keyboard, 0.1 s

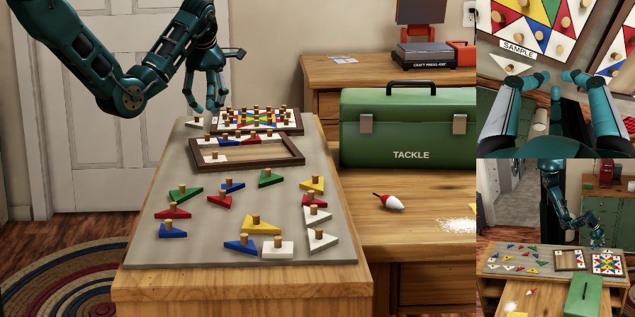R -87 426 1868, 0 100 -1, -16 -1 -99, 22, tips 0 -19 152, 17 10 152, -17 10 152. Base. Camera 1407, -1 29 96, 100 3 0

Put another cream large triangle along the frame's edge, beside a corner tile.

> a6 w19 e1 x1
